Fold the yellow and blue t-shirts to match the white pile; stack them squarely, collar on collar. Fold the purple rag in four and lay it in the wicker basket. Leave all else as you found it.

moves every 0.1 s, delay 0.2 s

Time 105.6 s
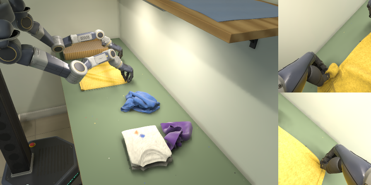C535 R484695573503600501591497542000t514539625i523545624m503548625r487547622l473548609e424636490 L464690639507600500401507488000t515470624i520454624m503455624r488453622l472451609e361650614

Ri497495498
hold
Ri498494497
Ri500492496
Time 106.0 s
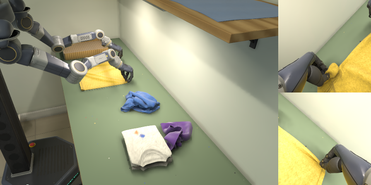C535 R484695573503600501591497542000t513542624i521543623m503550626r487547622l473548609e424636490 L464690639507600500401507488000t515470624i520454624m503455624r488453622l472451609e361650614

hold
hold
Rt506522490
hold
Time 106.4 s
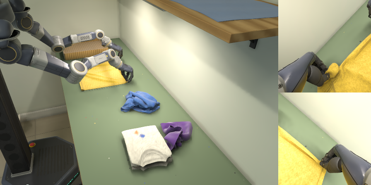C535 R484695573503600501591497542000t512545623i522543623m503553627r487547622l473548609e424636490 L464690639507600500401507488000t515470624i520454624m503455624r488453622l472451609e361650614

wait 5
R498496498501500498500t505520491i498494497 L497495499500500499500t502480493m502504498
R496492497502500497500t505518493i498495498m502489495 L495490498500500497500t502481494i500510495
R493490496503500495500t505517493 L492486498501500496500t502483495i500509496
R491488495503500494500t505516494i497495498m502490495 L488484498501500495500m500504498
R490489495503500493500t504515494 L486485496501500494500t502484495i501509496
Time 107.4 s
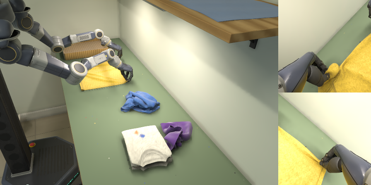C535 R483693573507600503591493542000t512546623i523544624m503553628r487547622l473548609e424638486 L463688639510599501401510488000t515470624i519454624m505455625r488453622l472451609e358652614

R490491495503500493500 L486487496501500494500
R489493495503500494500 L485489495500500494500t501485496m500504498
R488494495503500494500t505514494e497507488 L484491494500500494500i497507497
R486494494503500494500 L482492493501500494500
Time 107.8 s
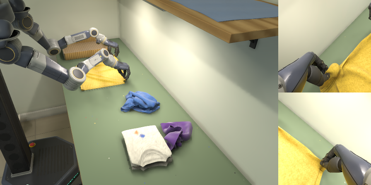C535 R479688571517598507589481541000t512546623i521545624m504553628r487547622l473548609e423643480 L458682638519598502403519488000t516469624i523455624m504454625r488453622l472451609e351657611

R485495494503500495500 L481493493501500494500
R486497494502500494500 L480495493501501494500
R487498494502500494500 L480497493501501494500
R487499494503500495500t505513495 L480498493500500494500
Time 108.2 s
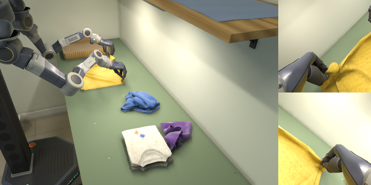C535 R473686570526596512587471540000t511546623i521544624m504554628r487547622l473548609e420647474 L450679636528596503405528489000t515468624i520454624m504454625r488453622l472451609e342663603

R487500494503500495500i499495498 L481500493500500494500
R487502494502500495500 L482504492501500495500
R488503494502500495500e492508492 L482507492501500495500
R488503495503500494500e492508492 L482508493500500494500
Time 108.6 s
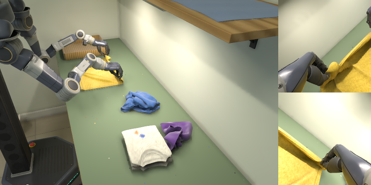C535 R468686568534593515584463539000t511546623i520544624m504554628r487547622l473548609e415652470 L442679633537593504408538489000t515468624i520454624m504454625r488453622l472451609e336668592

R488504495503500495500 L483509493500500495500
R489505496502500495500 L484510493501500496500
R490506495502500495500 L485510494501500496500
R489507495502500496500 L487513494500500497500
